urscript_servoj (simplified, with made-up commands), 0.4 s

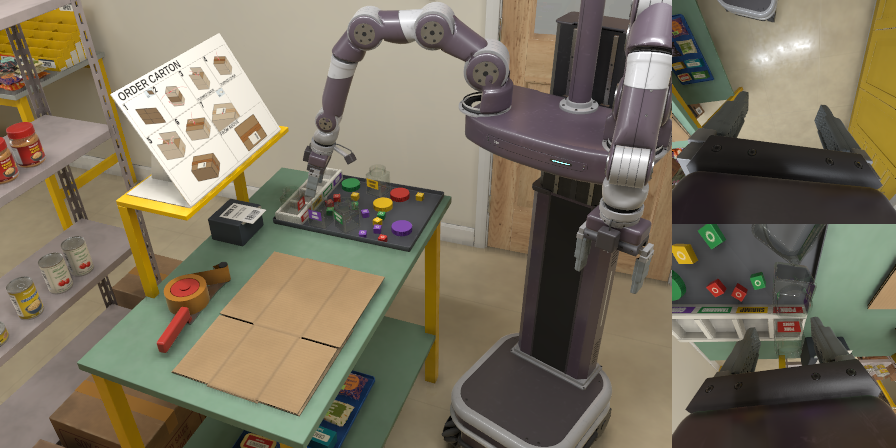R joints 60 53 26 82 1 3 -1, 301 -596 124, 14 -24 -96, 86 51 0, 72. L joints 19 21 20 108 0 32 -19, 399 303 304, 0 0 -100, 0 100 0, 94. Torso joints 869. Base. Camera 1380 639 1080, -57 -61 -56, -69 72 -8
right: servoj([1.0388, 0.9216, 0.4604, 1.4278, 0.0092, 0.0490, -0.0130])
right: rq_move(61)
left: servoj([0.3270, 0.3631, 0.3412, 1.8852, 0.0002, 0.5527, -0.3273])
left: rq_move(0)
set_torso([0.869])
set_base([0.000, 0.000, 0.0000])

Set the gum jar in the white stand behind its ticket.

right: servoj([1.0129, 1.0131, 0.3471, 1.3190, -0.0060, 0.4652, 0.2960])
left: servoj([0.3277, 0.3625, 0.3415, 1.8860, 0.0010, 0.5524, -0.3286])
set_base([0.000, 0.000, 0.0004])
